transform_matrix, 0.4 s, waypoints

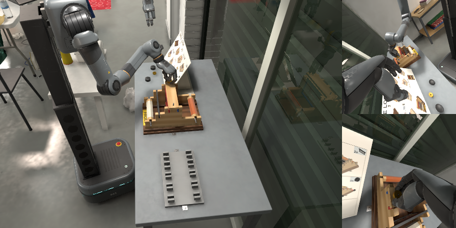R 491 -167 210, 0 1 -100, 59 -81 -1, 20, tips 17 28 124, 25 65 125, 6 64 124, -13 43 58. L 512 238 391, 7 -8 -99, 16 98 -7, 52, tips 17 -12 124, 27 -81 125, 6 -81 125, -13 -40 66. Base. Camera 43 -1276 1105, 27 66 -70, 93 -38 0
right matrix: 0.807 0.590 0.002 0.491 0.590 -0.807 0.012 -0.167 0.009 -0.009 -1.000 0.210; gripper: 0.020; thumb: 0.017 0.028 0.124; index: 0.025 0.065 0.125; middle: 0.006 0.064 0.124; ring: -0.013 0.043 0.058
left matrix: -0.985 0.159 0.072 0.512 0.153 0.985 -0.081 0.238 -0.084 -0.069 -0.994 0.391; gripper: 0.052; thumb: 0.017 -0.012 0.124; index: 0.027 -0.081 0.125; middle: 0.006 -0.081 0.125; ring: -0.013 -0.040 0.066
base: 0.000 0.000 0.000

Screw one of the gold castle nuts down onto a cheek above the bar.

right matrix: 0.967 0.253 0.001 0.491 0.253 -0.967 0.001 -0.167 0.001 0.000 -1.000 0.210; gripper: 0.024; thumb: 0.017 0.025 0.124; index: 0.025 0.067 0.125; middle: 0.006 0.066 0.124; ring: -0.014 0.043 0.058
left matrix: -0.985 0.158 0.071 0.513 0.153 0.985 -0.082 0.238 -0.083 -0.070 -0.994 0.390; thumb: 0.017 -0.013 0.124
